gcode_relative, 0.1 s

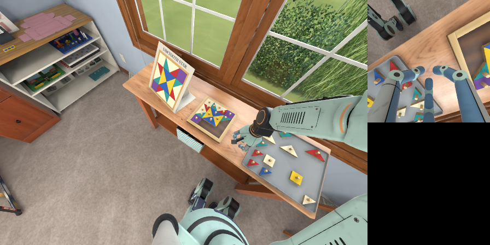R 357 128 80, 0 0 -100, 87 50 0, 21, tips 0 -18 146, 16 9 146, -16 10 146. Base. Camera 32 247 689, 35 27 -90, 60 -80 0

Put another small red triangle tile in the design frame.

G91 G1 X-6.9 Y-25.9 Z-0.9 A-0.3 B-0.2 C-2.1 S21.0
